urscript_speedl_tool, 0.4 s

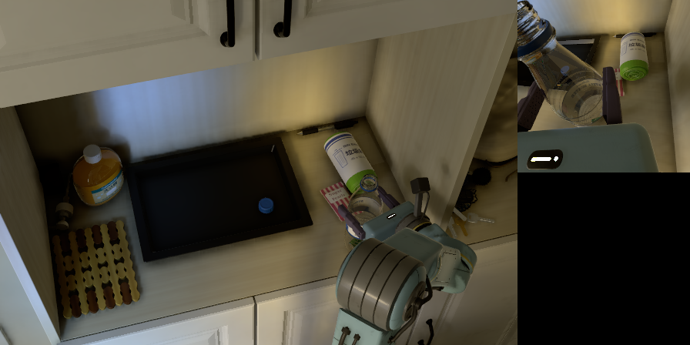R 228 1126 814, -50 13 86, 86 0 51, 72. Base. Camera 1265, 0 79 61, 100 -1 0

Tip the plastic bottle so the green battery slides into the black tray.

speedl(in_tool([-0.096, 0.002, 0.014, 0.00, 0.00, 0.00]), a=5)
rq_move(0)
set_base([0.000, 0.000, 0.000])
